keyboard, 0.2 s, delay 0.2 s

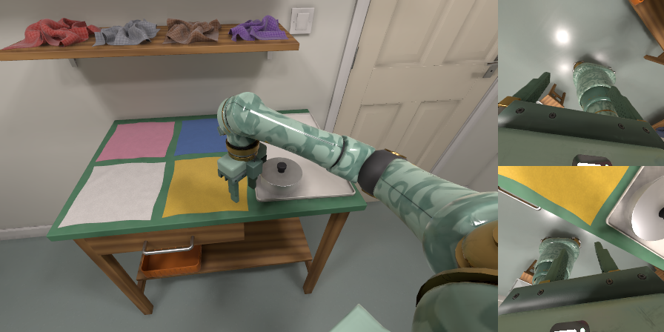R -13 433 390, 0 100 0, 68 0 73, 51. L -321 464 11, 0 100 1, 84 -1 54, 110. Base. Head -33 42. Camera 1378, 0 67 74, 100 0 0

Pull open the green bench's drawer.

B 18 60 -4.5
